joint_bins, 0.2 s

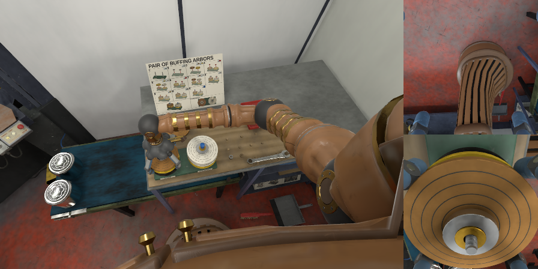R joints 26 50 -102 101 -131 88 130, 507 48 118, 0 0 -100, -64 77 0, 143, tips 0 -82 180, 82 -1 179, -1 81 179, -81 0 179. L joints 43 72 94 128 107 98 -136, -32 668 359, 0 0 -100, 82 58 0, 195, tips 0 110 179, 110 0 179, 0 -110 179, -110 0 179. Torso joints 642. Base. Head -17 60. Camera 100 -15 989, 47 -15 -87, -29 -96 0

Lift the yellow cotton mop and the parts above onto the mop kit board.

128 133 134 139 134 138 133 167 128 128 128 128 128 128 128 128 128 128 128 128 128 128 128 128 128 128 128 255 128 128 128 128 128 128 128 128 128 128 128 128 128 128 128 128 128 128
